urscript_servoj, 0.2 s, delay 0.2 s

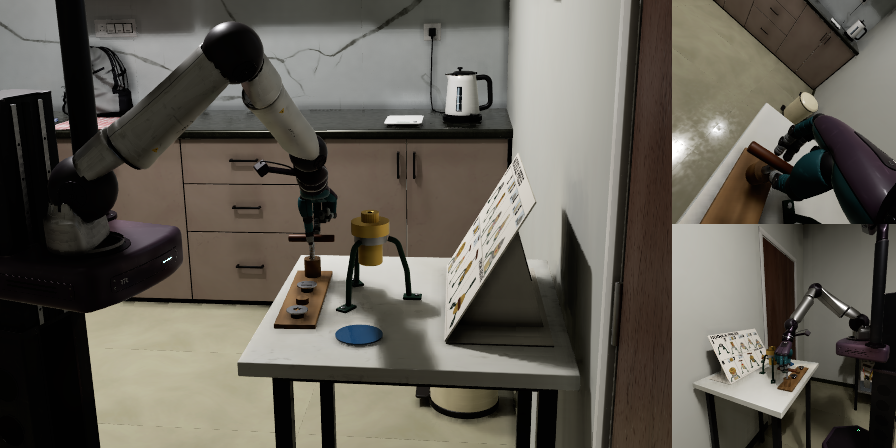R joints -21 51 49 101 -15 19 -45, 253 478 102, 0 0 -100, -32 95 0, 20, tips 15 30 125, 24 64 126, 6 64 125, -10 40 66, -22 39 59. Torso joints 749. Base. Camera 1043 -1085 630, -41 87 -28, 91 42 -3
servoj([-0.3699, 0.8864, 0.8595, 1.7601, -0.2679, 0.3302, -0.7823])
rq_move(203)
set_thumb([0.015, 0.030, 0.125])
set_index([0.024, 0.064, 0.126])
set_middle([0.006, 0.064, 0.125])
set_ring([-0.010, 0.040, 0.066])
set_little([-0.022, 0.039, 0.059])
set_torso([0.749])
set_base([0.000, 0.000, 0.0000])

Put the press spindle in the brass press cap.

rq_move(255)
set_thumb([0.015, 0.033, 0.124])
set_index([0.024, 0.059, 0.125])
set_middle([0.006, 0.060, 0.124])
set_ring([-0.010, 0.041, 0.066])
set_little([-0.021, 0.039, 0.058])
set_base([0.000, 0.000, -0.0004])
